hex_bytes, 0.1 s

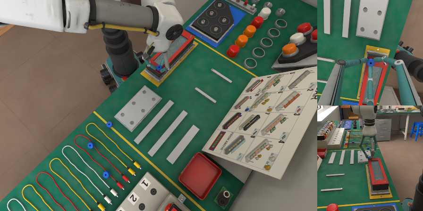R -1 618 408, 1 100 0, -51 0 86, 20, tips 0 -14 199, 15 10 199, -14 9 199. Base. Camera 1483, -1 93 36, 100 1 0

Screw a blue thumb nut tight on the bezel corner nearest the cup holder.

80C808800803801AD4F8E800800800800800800800800800800800800
